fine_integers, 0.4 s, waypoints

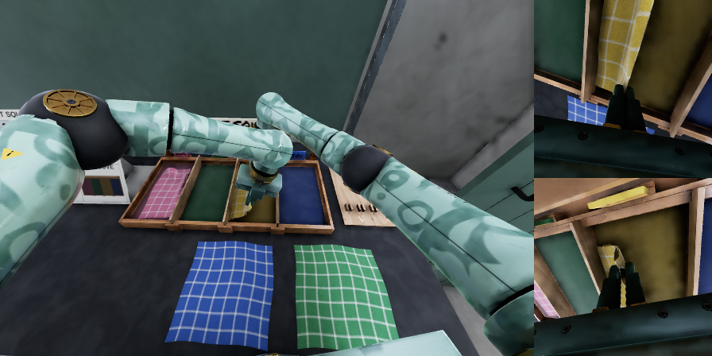R 649 -32 883, 6 28 -96, -17 -94 -28, 8. L 485 -5 880, 6 30 -95, -19 -93 -30, 2. Base. Head -8 47. Camera 169 -11 1316, 68 -9 -73, -14 -99 0
64893,-3184,88340,-28442,2584,-572,803,48540,-543,87981,-28208,2826,-481,200,0,0,0,-1391,8194

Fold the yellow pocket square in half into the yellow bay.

64651,-4756,86822,-28654,2607,-562,402,48241,-2159,86415,-28461,2847,-449,16,-4,-8,0,-1408,8192
